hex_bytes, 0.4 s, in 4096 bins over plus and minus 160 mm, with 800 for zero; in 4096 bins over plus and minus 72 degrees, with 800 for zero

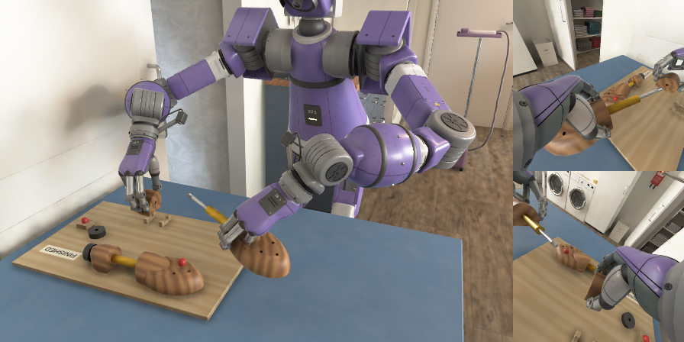R -244 438 819, 12 99 -7, -27 -3 -96, 50, tips 15 13 124, 24 77 125, 7 78 125, -10 43 55. L -36 434 680, -36 82 44, 72 -6 69, 55, tips 15 -11 124, 24 -80 125, 7 -82 125, -10 -43 55. Base. Camera 559, 0 41 91, 100 1 0

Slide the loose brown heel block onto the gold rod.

9F97B66CB78878E9BCA19800800800800800800800800800800800800800800800800800800935800800800800800800800800800800800800800800800
